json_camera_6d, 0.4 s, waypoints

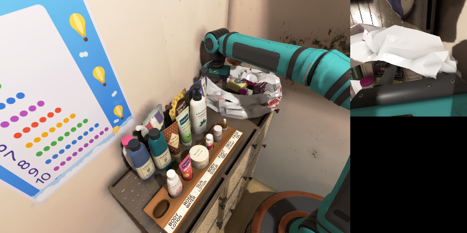R 187 -125 867, 9 76 64, -87 -25 43, 66. Camera 601, -13 -70 -71
{"arm": {"position": [0.187, -0.125, 0.867], "rotation": [-0.487, 0.597, -0.638, -0.868, -0.251, 0.428], "gripper": 0.066}}

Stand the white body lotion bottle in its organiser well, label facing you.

{"arm": {"position": [0.187, -0.100, 0.885], "rotation": [-0.487, 0.597, -0.638, -0.868, -0.251, 0.428], "gripper": 0.066}}
